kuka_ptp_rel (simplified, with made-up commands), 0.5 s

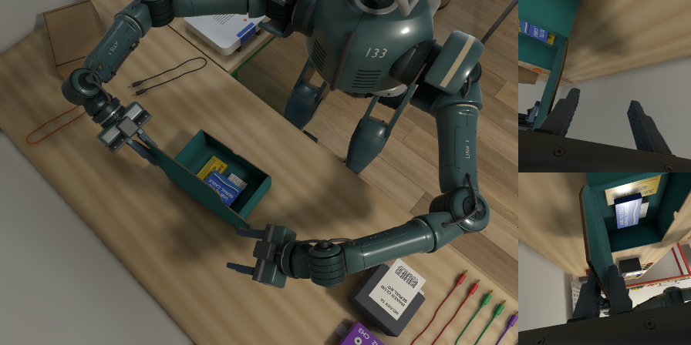R joints 95 52 -84 68 -46 82 -68, 556 -237 968, 5 75 -66, -100 7 0, 11. L joints 86 30 -75 70 -65 56 -39, 622 34 947, 25 -78 -57, 95 32 -2, 60. Torso joints 252. Base. Camera 701 158 1725, -30 -22 -93, -55 83 -2

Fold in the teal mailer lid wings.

R: PTP_REL {A1 -0.04, A2 0.04, A3 0.00, A4 0.07, A5 0.01, A6 -0.04, A7 -0.01}
R: GRIP(0.0)
L: PTP_REL {A1 -1.52, A2 -0.39, A3 2.32, A4 2.15, A5 3.90, A6 5.61, A7 -7.26}
